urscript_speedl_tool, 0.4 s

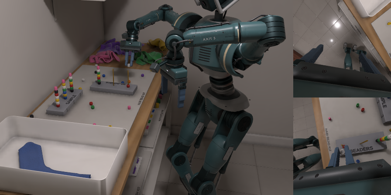R -91 637 1639, -11 86 -49, -98 -1 20, 17. L 96 528 1034, 0 100 0, -41 0 91, 110. Base. Camera 805, 0 46 89, 100 -1 0

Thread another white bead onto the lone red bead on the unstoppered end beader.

speedl(in_tool([0.027, -0.001, 0.042, 0.00, 0.00, 0.00]), a=5) # right
rq_move(240) # right
speedl(in_tool([0.000, 0.000, 0.000, 0.00, 0.00, 0.00]), a=5) # left
rq_move(0) # left
set_base([0.000, 0.000, 0.000])
